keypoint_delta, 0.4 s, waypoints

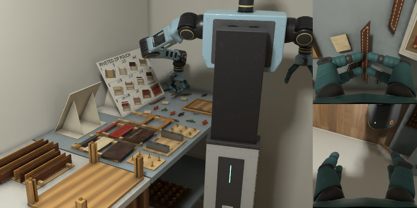R 695 544 1754, 0 100 0, -96 0 27, 112, tips 19 -66 131, 19 66 131, -19 66 131, -19 -66 131. L 124 719 2077, 0 100 1, -86 -1 51, 5, tips 19 11 109, 19 -11 109, -19 -11 109, -19 11 109. Base. Camera 739, 0 35 94, 100 0 0

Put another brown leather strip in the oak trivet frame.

R500500499500500501500500501t500500500i500500500m500500500r500500500 L546487408505499496496499501t500496497i500507495m500506496r500493495 B500500500
